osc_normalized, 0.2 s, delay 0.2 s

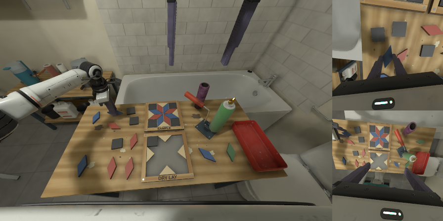R 432 -84 430, 0 0 -100, 0 -100 0, 128. L 559 301 67, 1 1 -100, -95 -33 -1, 36. Base. Head 0 50. Camera 147 0 563, 64 0 -77, 0 -100 0

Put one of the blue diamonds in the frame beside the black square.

[0.000, 0.000, 0.000, 0.000, 0.000, 0.000, -1.00, -0.188, -0.223, 0.024, 0.004, -0.004, -0.060, 0.51, 0.000, 0.000, 0.000, 0.000, 0.000]
